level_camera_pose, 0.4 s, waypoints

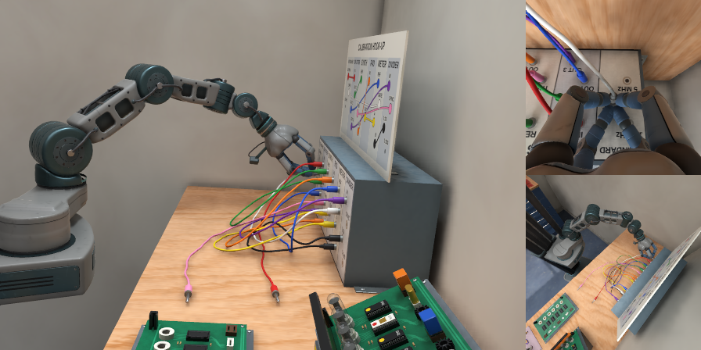R 157 308 1410, 77 64 1, 44 -53 72, 8, tips 0 -18 155, 17 0 155, 0 9 152, -9 0 152. Base. Camera 447, 1 23 97, 100 -6 0
R539577602577564501544447572008t500500500i500500500m500500500r500500500 B500500500

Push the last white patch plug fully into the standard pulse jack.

R544576602582558501540443572000t500527483i462500470m500471476r528500477
